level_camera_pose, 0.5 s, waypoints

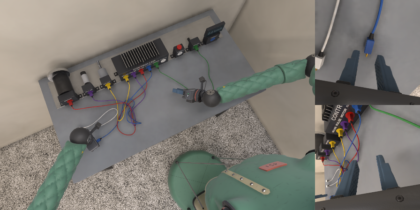R 116 1042 378, -76 52 39, 64 71 30, 31. L -335 1099 102, 0 100 0, 62 0 -78, 28. Base. Camera 1141, 1 96 27, 100 -1 0
R529761345424552539564571530031 L416775276500600500562500422028 B500500500

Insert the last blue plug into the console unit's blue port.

L416782275500600500562500421028
